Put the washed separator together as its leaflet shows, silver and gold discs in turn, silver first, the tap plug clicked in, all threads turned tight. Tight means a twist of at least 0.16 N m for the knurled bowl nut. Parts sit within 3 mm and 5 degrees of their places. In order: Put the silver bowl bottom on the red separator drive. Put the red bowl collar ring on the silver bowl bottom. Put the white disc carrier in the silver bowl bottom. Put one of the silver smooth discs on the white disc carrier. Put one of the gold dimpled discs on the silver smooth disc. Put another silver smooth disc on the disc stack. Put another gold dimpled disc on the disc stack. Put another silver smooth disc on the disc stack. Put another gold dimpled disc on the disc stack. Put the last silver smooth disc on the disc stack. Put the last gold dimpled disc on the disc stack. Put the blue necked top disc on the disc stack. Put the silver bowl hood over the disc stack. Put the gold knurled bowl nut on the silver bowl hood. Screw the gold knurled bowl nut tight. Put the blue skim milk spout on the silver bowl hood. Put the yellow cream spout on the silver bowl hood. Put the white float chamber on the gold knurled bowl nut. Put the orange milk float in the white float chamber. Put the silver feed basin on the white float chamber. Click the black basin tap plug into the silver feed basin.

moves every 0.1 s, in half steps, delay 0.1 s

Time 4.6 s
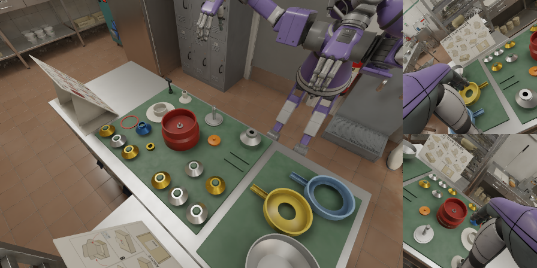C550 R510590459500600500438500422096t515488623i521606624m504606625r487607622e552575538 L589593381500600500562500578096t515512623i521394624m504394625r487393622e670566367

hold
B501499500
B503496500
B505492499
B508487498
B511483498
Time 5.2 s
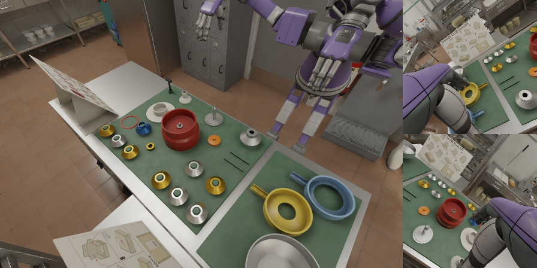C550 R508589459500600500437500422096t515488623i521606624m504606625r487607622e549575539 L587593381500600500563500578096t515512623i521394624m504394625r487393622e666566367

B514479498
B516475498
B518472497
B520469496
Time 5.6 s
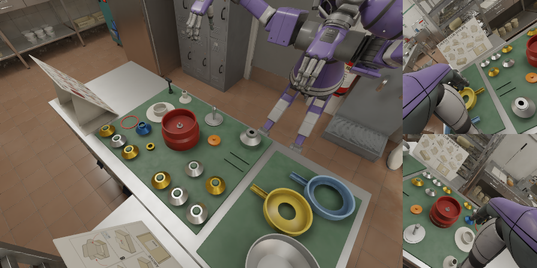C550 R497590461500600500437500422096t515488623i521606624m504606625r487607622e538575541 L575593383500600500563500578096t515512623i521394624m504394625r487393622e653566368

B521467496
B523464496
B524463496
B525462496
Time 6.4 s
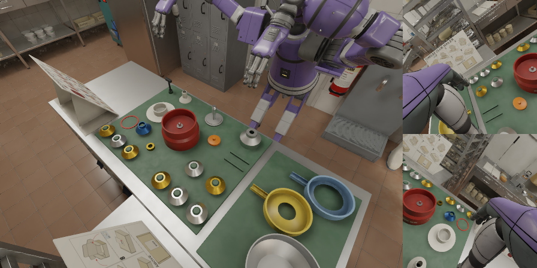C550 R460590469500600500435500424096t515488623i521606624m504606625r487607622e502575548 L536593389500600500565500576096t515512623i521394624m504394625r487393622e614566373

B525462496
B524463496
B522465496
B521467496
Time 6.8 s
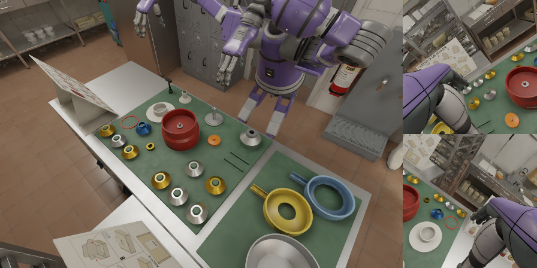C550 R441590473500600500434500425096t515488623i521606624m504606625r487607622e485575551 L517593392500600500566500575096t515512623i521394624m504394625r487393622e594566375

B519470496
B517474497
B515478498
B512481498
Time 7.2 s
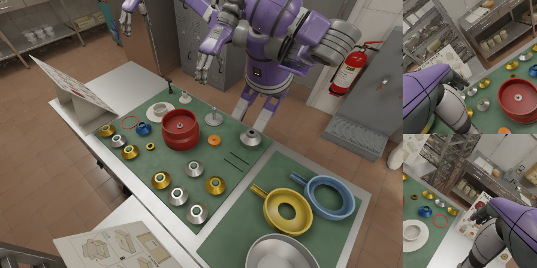C550 R426590477500600500433500425096t515488623i521606624m504606625r487607622e472575554 L501593395500600500567500575096t515512623i521394624m504394625r487393622e580566377

B510485498
B507489499
B504493500
hold
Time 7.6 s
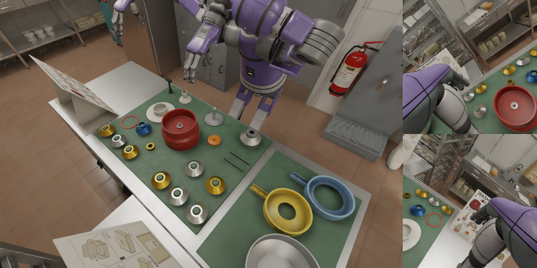C550 R420590479500600500433500426096t515488623i521606624m504606625r487607622e466575556 L494593396500600500567500574096t515512623i521394624m504394625r487393622e574566378

hold
hold
hold
hold
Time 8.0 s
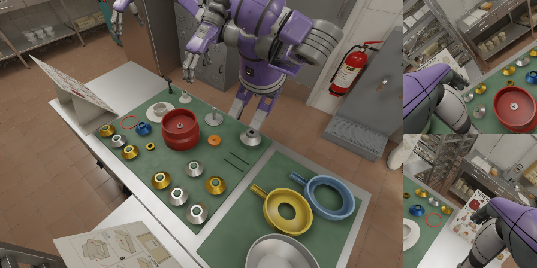C550 R420590479500600500433500426096t515488623i521606624m504606625r487607622e467575556 L494593396500600500567500574096t515512623i521394624m504394625r487393622e574566378

hold
hold
hold
R498508499 L498508499e483530489
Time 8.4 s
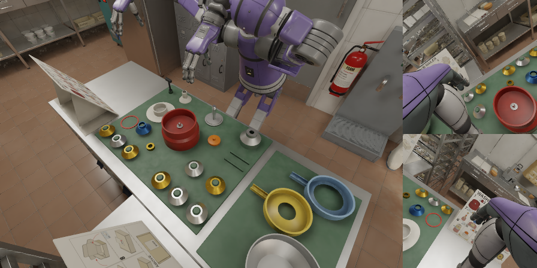C550 R420590479500600500433500426096t515488623i521606624m504606625r487607622e466575556 L494593397500600500567500574096t515512623i521394624m504394625r487393622e574566378

R498522499e491528495 L498524499e460578477
R498536499501500498500e486548495 L498538499501500498500e444610474
R500538500e488552496 L498538499e441612482
R502524501e492540497 L500524500e455580493
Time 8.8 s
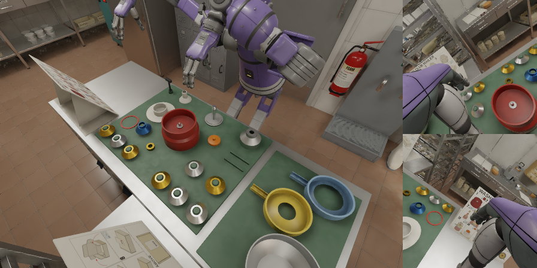C550 R419596478500600501433501426096t515488623i521606624m504606625r487607622e464583555 L494600396500600501567499574096t515512623i521394624m504394625r487393622e564585373

R503508502499500502500 L503508502e478536498
L503500502499500502500
hold
hold
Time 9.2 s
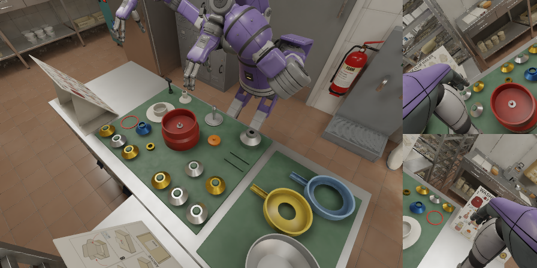C550 R420597479500600500433500426096t515488623i521606624m504606625r487607622e464586555 L494600397499600500567500574096t515512623i521394624m504394625r487393622e562590373

hold
hold
L502502494500502497500
L508506483500504497500
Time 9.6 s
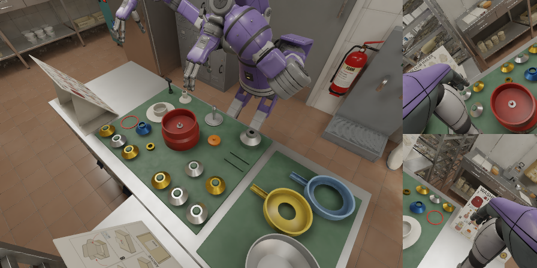C550 R420597479500600500433500426096t515488623i521606624m504606625r487607622e464586555 L494601396500600500567500574096t515512623i521394624m504394625r487393622e562590373

L516514467500510497500e539508482
L525522451502514497500e560512475
L536530437504518495500e578518472
L545538429504522495500e589524473
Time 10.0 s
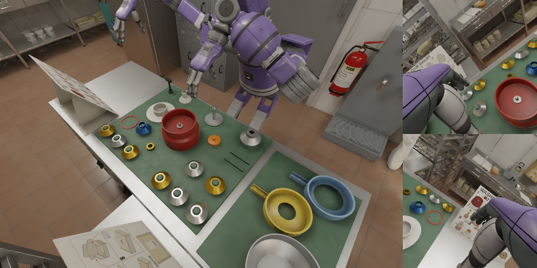C550 R420597479500600500433500426096t515488623i521606624m504606625r487607622e464586555 L499605387503600501574497567096t515512623i521394624m504394625r487393622e573592369

L554542423502524497500e605530475
L562544424501524498500e611526485
L568546426500524500500e615530493
L573548432500524503500e617532502
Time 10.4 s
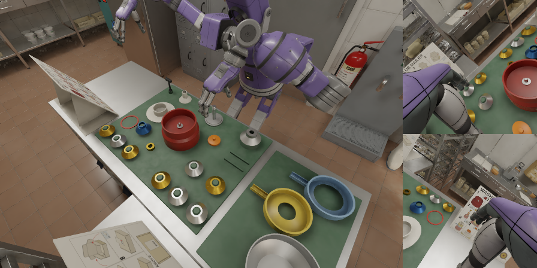C550 R420597479500600500433500426096t515488623i521606624m504606625r487607622e464586555 L512614371505600501584495553096t515512623i521394624m504394625r487393622e596598365

L570546443499520504500e608530511
L565538452498516506500e598524518
L556532460498514506500e581522520
L546528470499512504500e564518519
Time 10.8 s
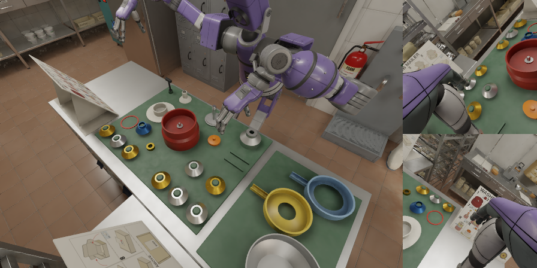C550 R420597479500600500433500426096t515488623i521606624m504606625r487607622e464586555 L525622361501600500591499542096t515512623i521394624m504394625r487393622e616604368

L534520479499508504500
L519510489
hold
L500500500
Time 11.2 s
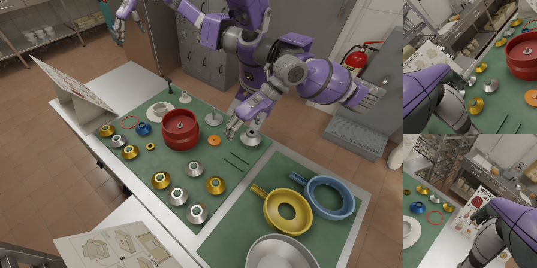C550 R420597479500600500433500426096t515488623i521606624m504606625r487607622e464586555 L530625358499600500592501539096t515512623i521394624m504394625r487393622e622606371

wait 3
R498502503
R491506508498500499500
R483512515495502496500e498518506
R477518520492502494500e498522509
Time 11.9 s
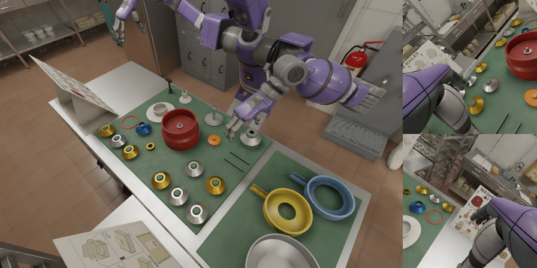C550 R419598480500600499433500426096t515488623i521606624m504606625r487607622e463588556 L530625358499600500592501539096t515512623i521394624m504394625r487393622e622606371

R472524524491500493500e496536512
R466532524489500491500e491548511
R461544521487498490500e486554505
R460552512487496490500e484560501
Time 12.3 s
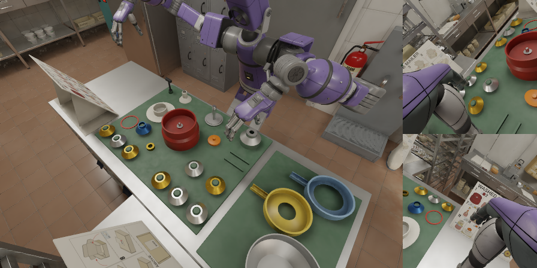C550 R413603484506599492433498426096t515488623i521606624m504606625r487607622e462597557 L530625358499600500592501539096t515512623i521394624m504394625r487393622e622606371

R462560501487494490500e477560490
R464562485489490491500e473558482
R469566468489486491500e469558468
R472564451491482493500 L500500500
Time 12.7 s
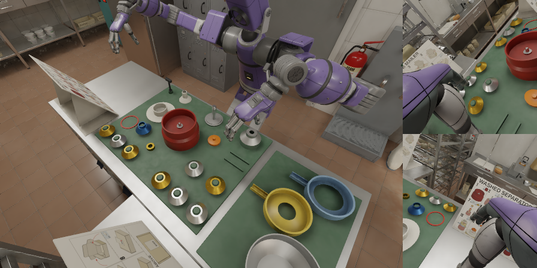C550 R405616483514598483437496422096t515488623i521606624m504606625r487607622e456610554 L530625358499600500592501539096t515512623i521394624m504394625r487393622e622606371

R477558434494478495500e458560440
R483550418496474499500e466516446
R490538409499472504500e469498443
R498526405502472507500e467502431
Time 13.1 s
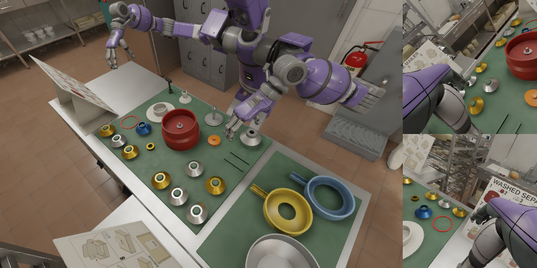C550 R401628468520596482451494413096t515488623i521606624m504606625r487607622e448618540 L530625358499600500592501539096t515512623i521394624m504394625r487393622e622606371

R501514404503472510500e468492427
R504506407505474514500e474484432
R508496415506476515500e479476436
R509490423509478517500e482472435
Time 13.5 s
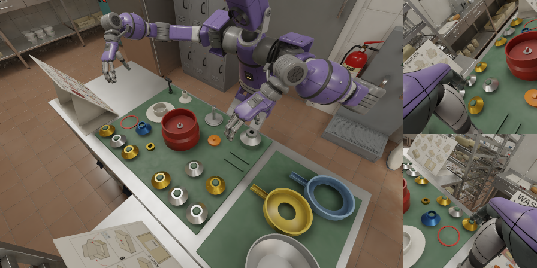C550 R401630449516598489469494405096t515488623i521606624m504606625r487607622e443615526 L530625358499600500592501539096t515512623i521394624m504394625r487393622e622606371

R506484434509480517500e489470443
R506482446508484516500e491468453
R505482458506486515500e495472464
R503486470506490512500e498478473
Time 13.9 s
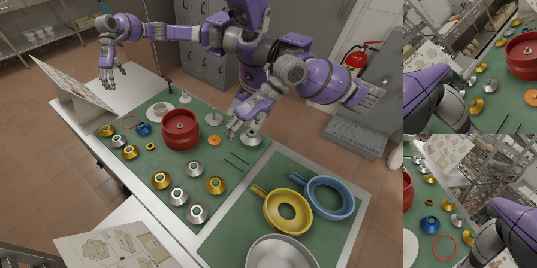C550 R403627436506600496483497401096t515488623i521606624m504606625r487607622e441609515 L530625358499600500592501539096t515512623i521394624m504394625r487393622e622606371

R502488478503494510500e499482484
hold
R500498497
R500500500500500500500
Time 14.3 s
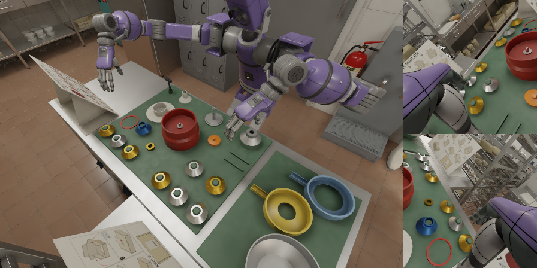C550 R403625432500600498487498401096t515488623i521606624m504606625r487607622e441607513 L530625358499600500592501539096t515512623i521394624m504394625r487393622e622606371

hold
hold
E504504
E521522
E545546
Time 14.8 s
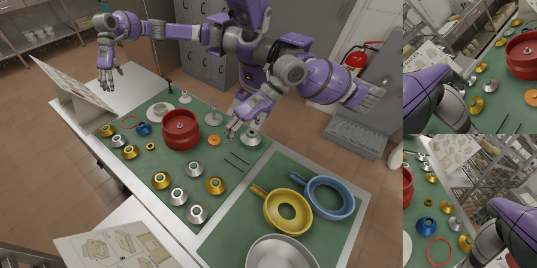C550 R403625432500600498487498401096t515488623i521606624m504606625r487607622e441607513 L530625358499600500592501539096t515512623i521394624m504394625r487393622e622606371

E562563
E558558
hold
hold
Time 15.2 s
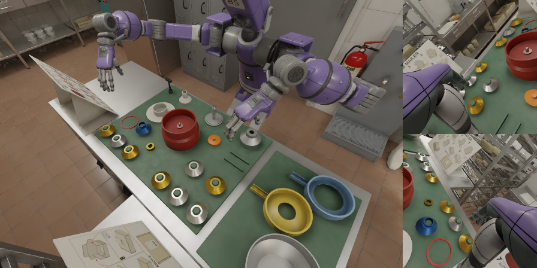C550 R403625432500600498487498401096t515488623i521606624m504606625r487607622e441607513 L530625358499600500592501539096t515512623i521394624m504394625r487393622e622606371

hold
hold
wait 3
Rm500499500
Ri498500500m500488501r500494501
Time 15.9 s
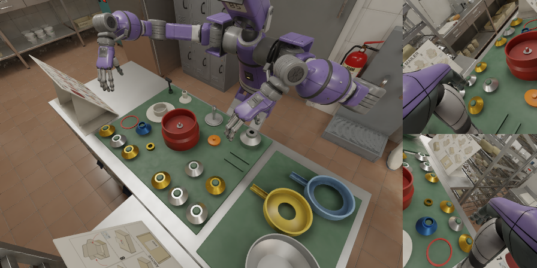C550 R403625432500600498487498401096t515488623i521606624m504606625r487607622e441607513 L530625358499600500592501539096t515512623i521394624m504394625r487393622e622606371

Ri496500500m500457488r500467498
Ri495500500m502442464r502439474
Rm502457455r502445453
Ri498500500m502481466r505471451
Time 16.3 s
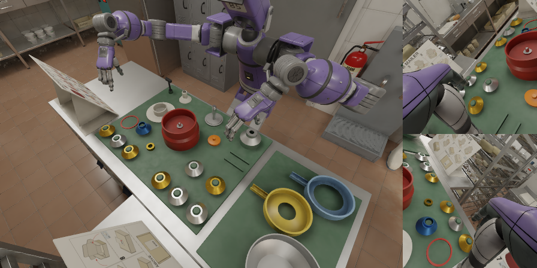C550 R403625432500600498487498401073t515488623i516605624m505548593r489546597e441607513 L530625358499600500592501539096t515512623i521394624m504394625r487393622e622606371

Rr502493473
Rm500498493
Rm500500495r500500495
hold
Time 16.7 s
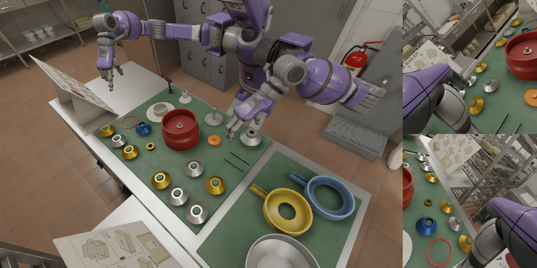C550 R403625432500600498487498401072t515488623i515605624m506543575r491540569e441607513 L530625358499600500592501539096t515512623i521394624m504394625r487393622e622606371

Li501500500r500507501
Li502500500m501500500r500533498
Li502500500m502500500r502561474
Lr502554453
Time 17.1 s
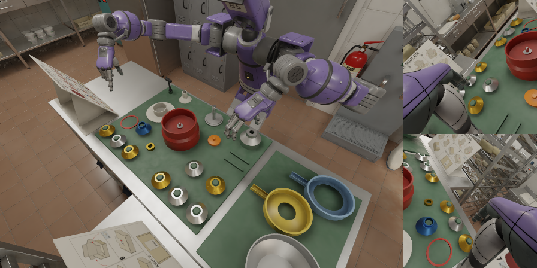C550 R403625432500600498487498401072t515488623i515606624m506544574r490540566e441607513 L530625358499600500592501539096t515512623i523395624m505394625r486431617e622606371

Lr504529451
Lr502507473
hold
Lr500500495
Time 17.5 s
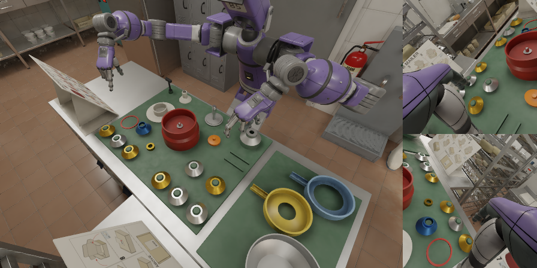C550 R403625432500600498487498401072t515488623i515606624m506544574r490540566e441607513 L530625358499600500592501539096t515512623i523394624m506394625r490460570e622606371

R500514500t500505501i500496501
R500544500t500510502i500490502
R500578500t500511501i500488501
R500602500t500511500i500487496
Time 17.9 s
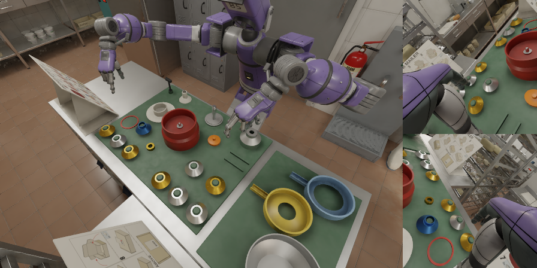C550 R403633432500600499487499401058t515497625i515596626m506544574r490540566e441610515 L530625358499600500592501539096t515512623i523394624m506394625r490460566e622606371

R500614500t500510494i500489491
R500614500t500511488i500488484e504534522
R500614500t501512483i501489486
R501616502501500502500t501510487i501490492
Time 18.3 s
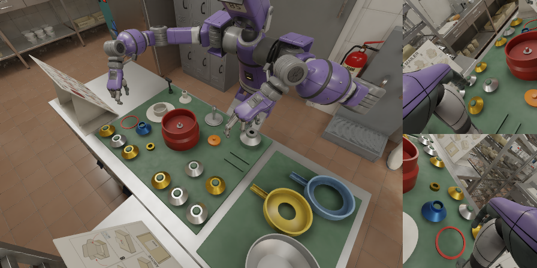C550 R403657432500600499487499401034t516512614i516578610m506544574r490540566e442618519 L530625358499600500592501539096t515512623i523394624m506394625r490460566e622606371

R500604500t501511493i501490498
R500586500t500510498i501489500
R500558500t501511499i501495499
R500528500i501495500
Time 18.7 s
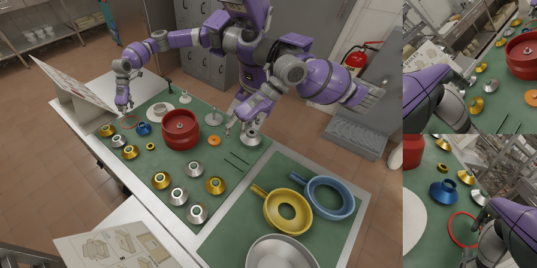C550 R403675432499600499487499401016t517525607i517567608m506544574r490540566e442625520 L530625358499600500592501539096t515512623i523394624m506394625r490460566e622606371

Rt501505500
Rt499496499i500495498r500500499
R500500500t500496500i500499500r499500500
Rt500501500
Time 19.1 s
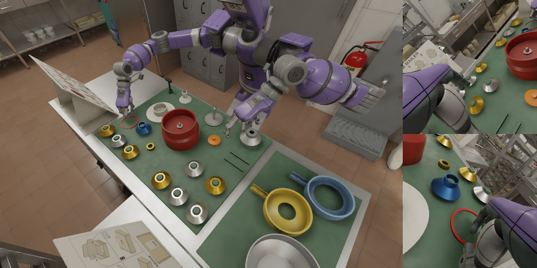C550 R403676432499600499487499401013t517526606i518563607m506544574r490540566e442625519 L530625358499600500592501539096t515512623i523394624m506394625r490460566e622606371

hold
R500502500i500499500
R502512499t500505498i501493497m500500499r501500499
R502524499t500501500i500500499m500500501r501500500
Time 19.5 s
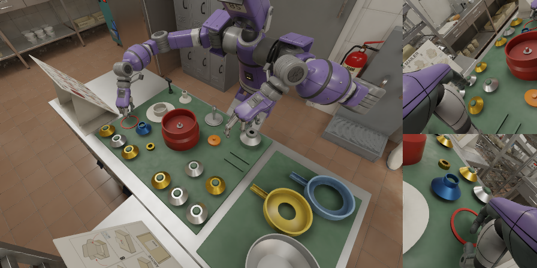C550 R403677432499600499487499401008t517530606i518562607m506544574r490540566e442625519 L530625358499600500592501539096t515512623i523394624m506394625r490460566e622606371

R502528499i499501500m500500501
R500522500i499503501
R500512500
hold
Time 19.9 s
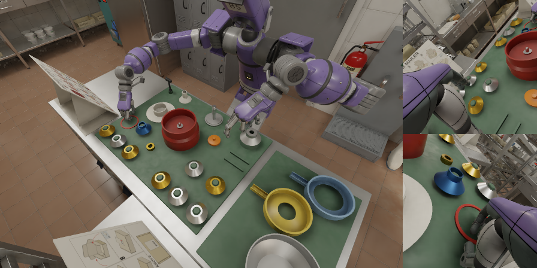C550 R403681432499600499487499401008t517530606i518563607m506544574r490540566e443627519 L530625358499600500592501539096t515512623i523394624m506394625r490460566e622606371

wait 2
Rt500505500i500496500
hold
Ri500495500
Ri500495500
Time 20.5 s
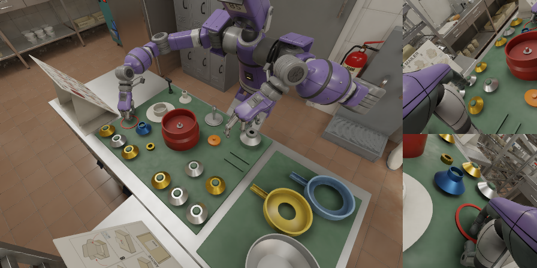C550 R403681432499600499487499401003t517534606i518560608m506544574r490540566e443627519 L530625358499600500592501539096t515512623i523394624m506394625r490460566e622606371

R500500500t500501500
Rt500501500i500495500
Rt500502500i500495500
Rt500503500i500495500
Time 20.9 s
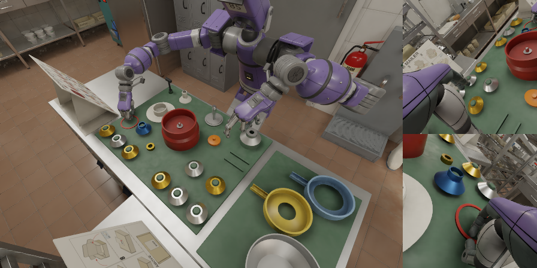C550 R403681432499600499487499401000t517536606i519556608m506544574r490540566e443627519 L530625358499600500592501539096t515512623i523394624m506394625r490460566e622606371

Rt500503500
Rt500499500i500499500
Rt501501498i501497498m500500499r500500499
Rt501503497i501496497m500500497r500500497
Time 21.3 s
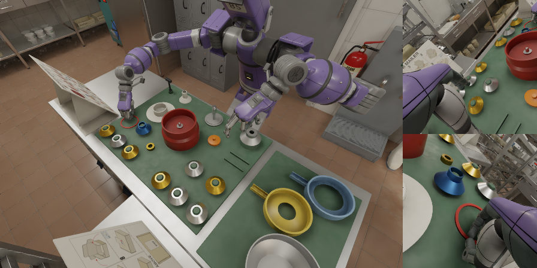C550 R403681432499600499487499401000t517537607i519554608m506543574r490540566e443627519 L530625358499600500592501539096t515512623i523394624m506394625r490460566e622606371

R500496500
R500486500i500496498m500500497r500500497
R500478500m500500497r500500497
R500476500m500500497r500500497
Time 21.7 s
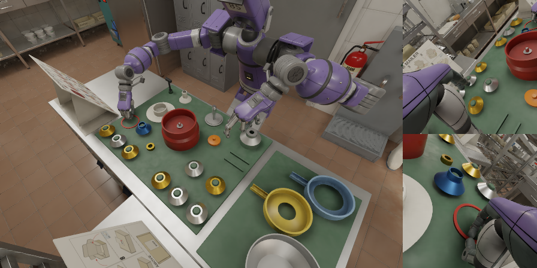C550 R403680432499600499487499401000t518537606i519553608m506544571r490540562e442626519 L530625358499600500592501539096t515512623i523394624m506394625r490460566e622606371

R499476498i501496498m500500497r500500497
R502476499
R511470494m500500497r500501498
R525462486e499480506
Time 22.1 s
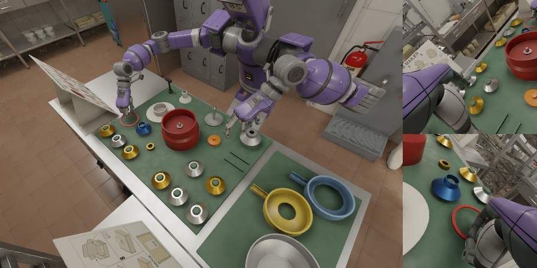C550 R403675432499600499487499401000t518537606i519553608m506544567r490540559e442625520 L530625358499600500592501539096t515512623i523394624m506394625r490460566e622606371

R545450476
R563438468m500501499r499501499
R577434460
R583440458
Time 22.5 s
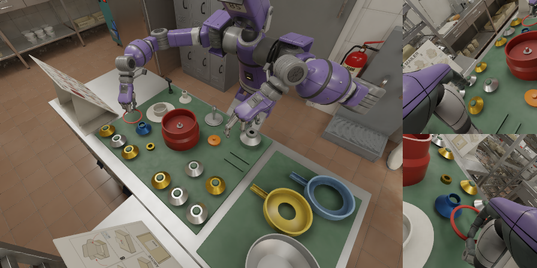C550 R414663427499600499487499401000t518537606i519553608m506544565r490542558e442620520 L530625358499600500592501539096t515512623i523394624m506394625r490460566e622606371

R586444455500498497500
R588446454e494478469
R590448453e495476466
R592452453
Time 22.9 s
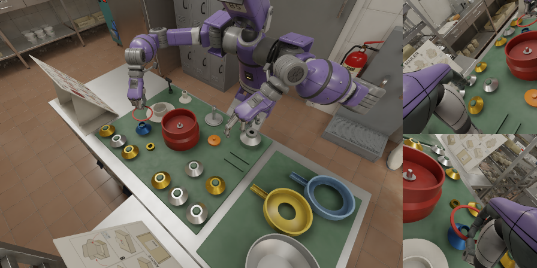C550 R432652418500600499488499401000t518537606i519553608m506545565r489542557e441616514 L530625358499600500592501539096t515512623i523394624m506394625r490460566e622606371

R594466452
R596478451
R600490447
R599496448e504490429
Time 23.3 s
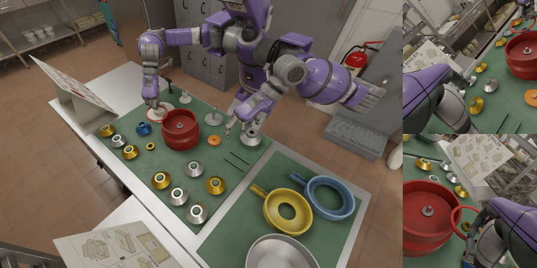C550 R452645408500600499488499401000t518537606i519553608m506545565r489542557e440614502 L530625358499600500592501539096t515512623i523394624m506394625r490460566e622606371

R602500449e508486427
R600500450
R599504448
R599504448
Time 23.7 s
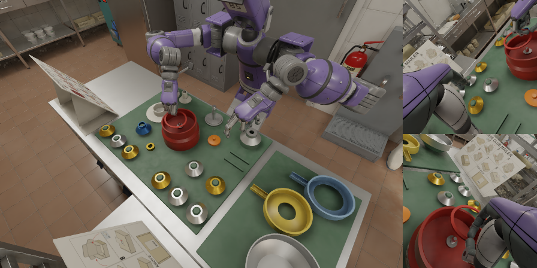C550 R473645397500600499488499401000t518537606i519553608m506545565r489542557e443612486 L530625358499600500592501539096t515512623i523394624m506394625r490460566e622606371

R599512448
R600520450e535498414
R594532452
R590544453
